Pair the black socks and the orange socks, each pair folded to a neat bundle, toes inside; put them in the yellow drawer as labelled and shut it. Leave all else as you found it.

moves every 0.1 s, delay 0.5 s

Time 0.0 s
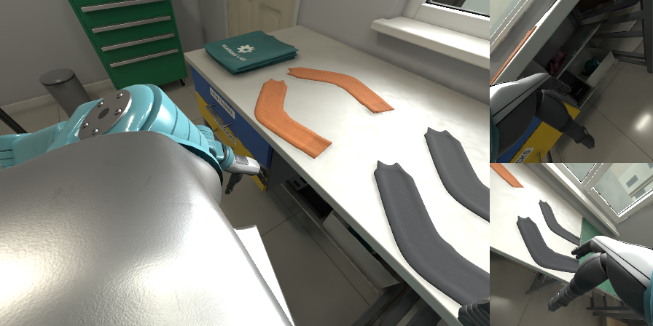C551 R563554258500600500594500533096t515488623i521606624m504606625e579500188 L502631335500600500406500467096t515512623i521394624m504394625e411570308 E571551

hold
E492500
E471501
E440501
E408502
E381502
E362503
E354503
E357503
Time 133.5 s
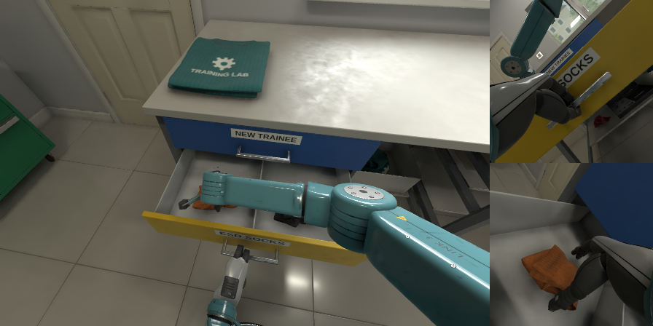C552 R477647334501600500482500598096t515488622i521606624m504606625e549582286 L500653288516571569483570431000t517461624i521450624m505455623e426611209 E500552

R550475485499489500500e561491503
R561488487499487500500e571492494
R564494488499487500500t500500501e573490486
R565496488499487499500e572487479
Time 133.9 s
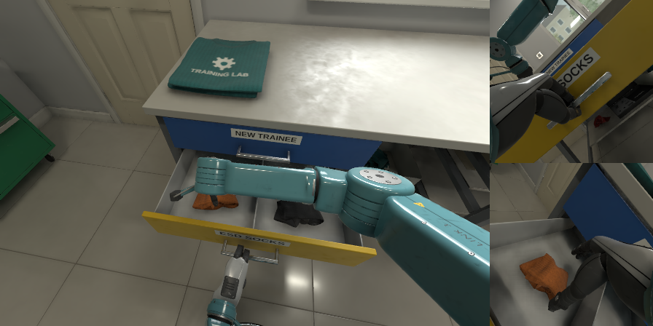C552 R478629331500600501482499598096t515488622i521606624m504606625e553577290 L500653288516571569483570431000t517461624i521450624m505455623e426611209 E500552

R565497488500487499500e570484472
R565498487500488500500e566481465
R565499487499490500500e561479459
R564500487499491500500e554476455
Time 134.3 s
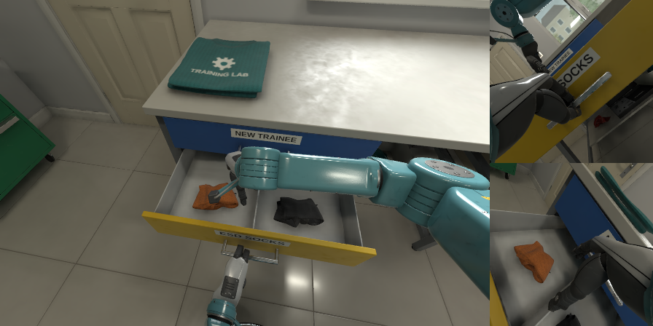C552 R499619325500600501467499595096t515488622i521606624m504606625e576573291 L500653288516571569483570431000t517461624i521450624m505455623e426611209 E500552

R563500487499492500500
R562500487500492500500
R559500487500492500500
R548500489500494500500
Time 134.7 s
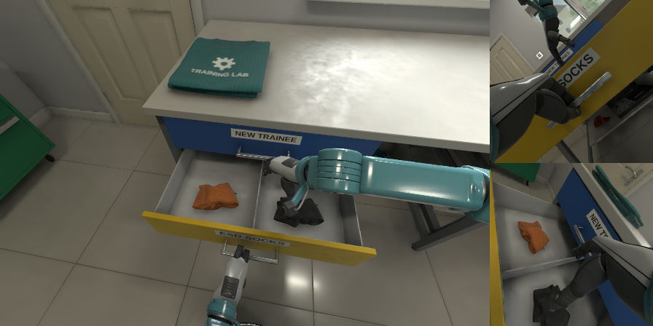C552 R526618320500600501451499587096t515488623i521606624m504606625e606566280 L500653288516571569483570431000t517461624i521450624m505455623e426611209 E500552

R535499493500496499500
R521500496499497499500
R511500498
hold
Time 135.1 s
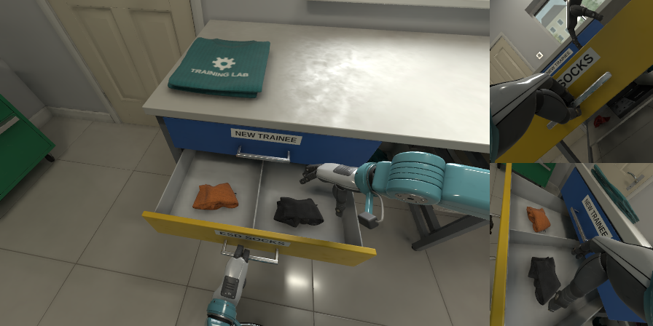C552 R553618314500600501440499580096t515488623i521606624m504606625e627556259 L500653288516571569483570431000t517461624i521450624m505455623e426611209 E500552

R501500499
hold
hold
hold
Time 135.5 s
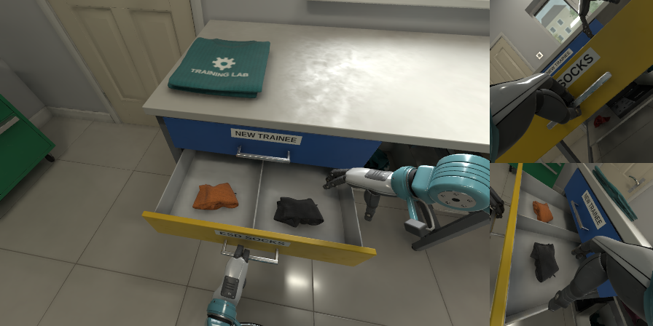C552 R566617312500600500436500576096t515488623i521606624m504606625e633549247 L500653288516571569483570431000t517461624i521450624m505455623e426611209 E500552

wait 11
L503497509
L505497522
L507496538t506477491m500503498e510506525
L509497551t506476490
L510497556
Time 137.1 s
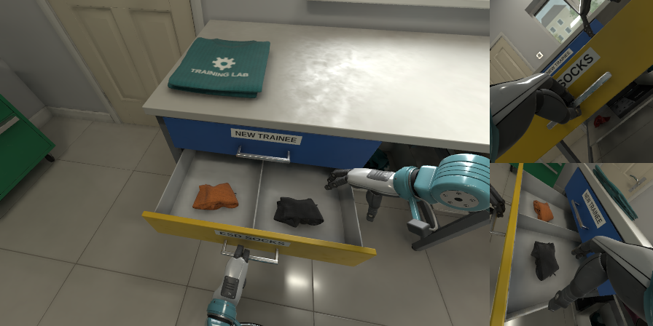C552 R567618311500600500436500576096t515488623i521606624m504606625e633548246 L500653288516571569483570431000t517461624i521450624m505455623e426611209 E500552

L511497556
L511497555
L511497555
L511496555
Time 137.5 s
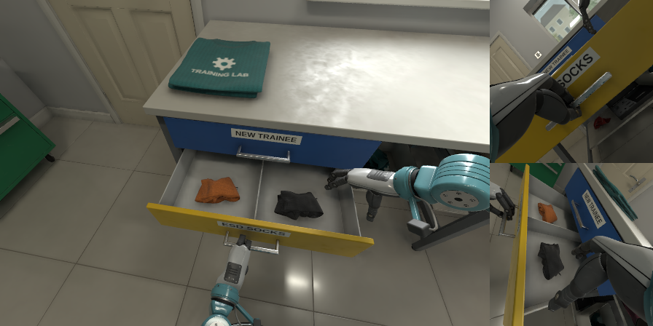C552 R567617312500600500436500576096t515488623i521606624m504606625e633549246 L502653298516571568483570431000t517462624i521453623m505457622e428612214 E500552

L511496554
L510496548
L509496541t506476490
L507496530
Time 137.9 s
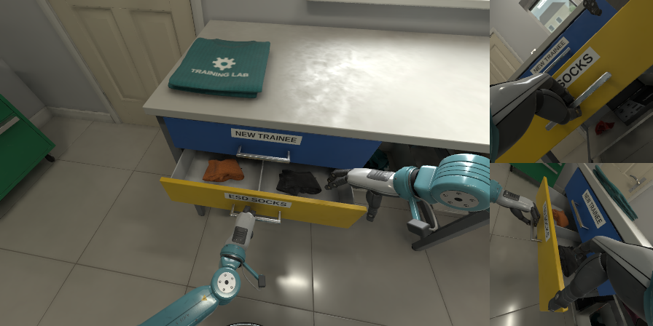C552 R567617312500600500436500576096t515488623i521606624m504606625e633549246 L506653320516571569483570431000t517462624i521453623m505458622e435614228 E500552

L505496521
L505496516
L504496514
L504496510
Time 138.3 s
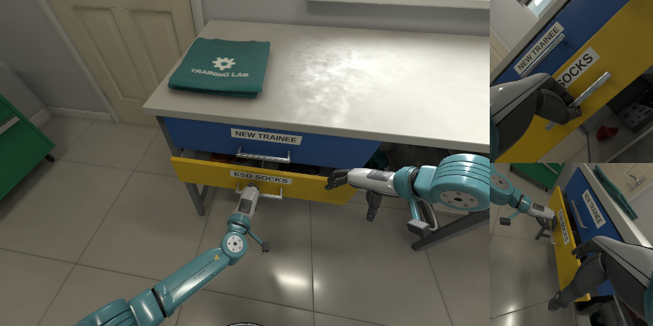C552 R567617311500600500436500576096t515488623i521606624m504606625e633549246 L509653339516571568483570431000t517462624i521453623m505458622e444612244 E500552

hold
Lt506476490
hold
hold
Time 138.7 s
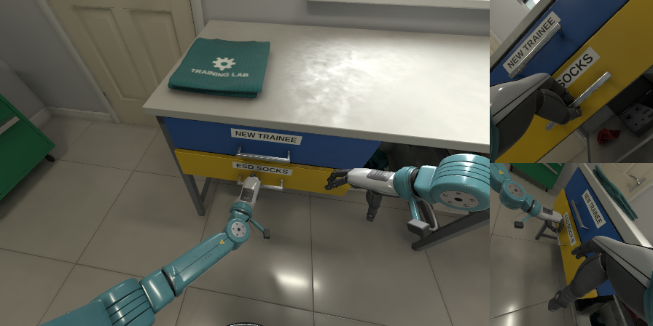C552 R567617311500600500436500576096t515488623i521606624m504606625e633549246 L510653347516571568483570431000t517462624i521453623m505458622e448609251 E500552

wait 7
Lt507476490
hold
hold
hold
hold
L503496504
Le500497507
L503496505
L503496505
L503496506
L503496506
L503496506
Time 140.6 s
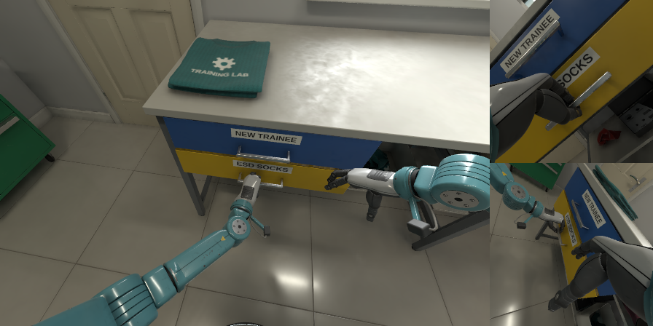C552 R567617311500600500436500576096t515488623i521606624m504606625e633549246 L510653348516571568483570431000t518462624i521453623m505458622e449608253 E500552

L503496507e502496509
L503496508e501496511
L503496509e502495511
L503495509e503495510
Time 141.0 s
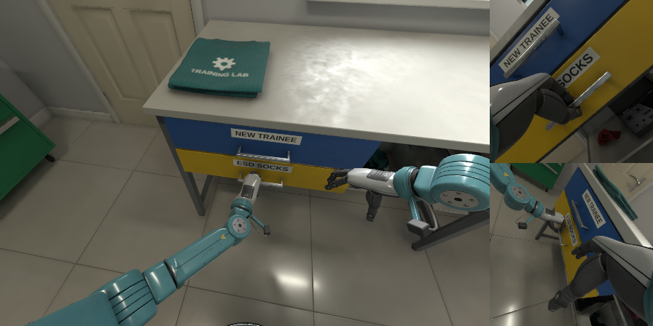C552 R567618312500600500436500576096t515488623i521606624m504606625e633549246 L511653349517571568483570431000t518462624i521453623m505458621e449608255 E500552

L503494508t500472488i499510495e502495509
L502493509
L500500500500500500500
L499499499t502473488
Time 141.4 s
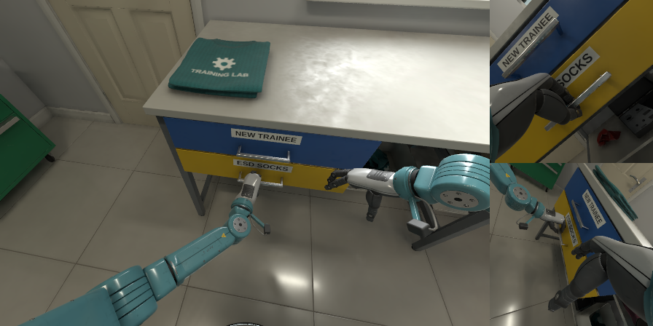C552 R567618311500600500436500576096t515488623i521606624m504606625e633549246 L511654350517571568483570431000t518463624i521454623m505458621e448607257 E500552

Li500512494
hold
hold
Lt502480491i503510495m499500500
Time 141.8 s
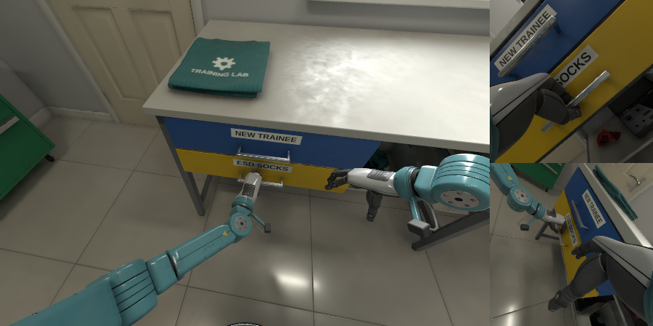C552 R567617311500600500436500576096t515488623i521606624m504606625e633548246 L511654351517571568483570431000t516462624i520453623m505458621e449606259 E500552

Lt501488495i503504498m499497501
L500500500t500497498i502499500m499495503
Lt499500499i500497501m500494503
Lm500496502
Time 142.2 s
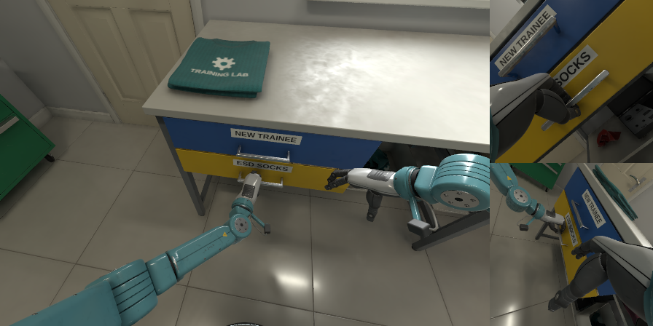C552 R567617311500600500436500576096t515488623i521606624m504606625e633548246 L511655350517571568483571431000t516460624i517451624m505458622e448606259 E500552

hold
hold
hold
Lt500502501i500496501m500495501
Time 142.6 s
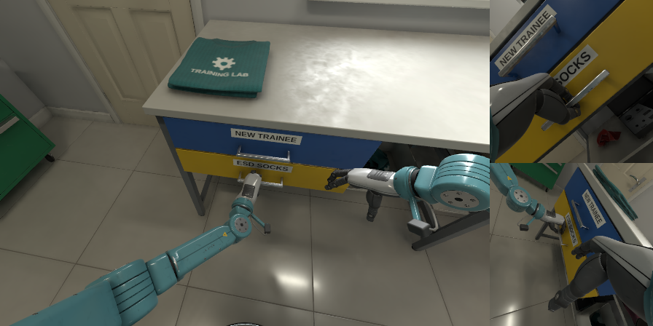C552 R567617311500600500436500576096t515488623i521606624m504606625e633548246 L511655350517571569483571431000t516460623i521450624m504455622e449606259 E500552

Lt500511502i500487502m500485502
Lt500517501i500485500m499479502
Lt500515501i500485500m500481502
Li500486500m500483502
Lt500503500i500488500m500482502
